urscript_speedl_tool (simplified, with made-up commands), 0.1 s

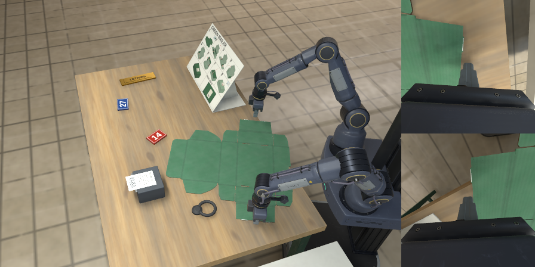R 314 1313 1421, 0 100 4, -9 4 -99, 0. L 257 1323 809, -1 100 -4, -9 -4 -100, 0. Base. Camera 1350, 2 72 70, 100 -3 0

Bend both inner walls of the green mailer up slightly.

right: speedl(in_tool([0.003, -0.008, 0.002, 0.00, 0.00, 0.00]), a=5)
right: rq_move(254)
left: speedl(in_tool([0.000, 0.000, 0.000, 0.00, 0.00, 0.00]), a=5)
left: rq_move(252)
set_base([0.000, 0.000, 0.00])
